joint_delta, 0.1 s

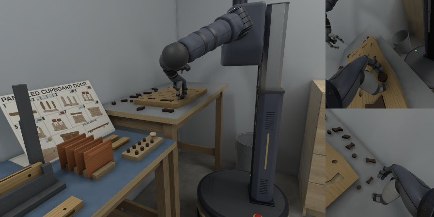R joints 83 88 -94 121 59 -51 44, 470 -385 972, 0 0 -100, 100 0 0, 50, tips 15 14 124, 23 80 125, 6 79 125, -10 40 66, -21 39 60. L joints 61 49 -85 121 90 -53 -43, 342 72 885, 0 -4 -100, 26 97 -4, 39, tips 15 -18 124, 24 -72 126, 7 -72 125, -10 -42 58, -22 -41 52. Torso joints 724. Base. Camera 92 1173 1133, 30 -91 -27, -95 -30 -5

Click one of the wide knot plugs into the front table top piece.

Rt500501500i500500500m500500500r500500501l500500500 L507504506507507494504499t500498500i500499500m500500500r500500502l500500502 B500500500
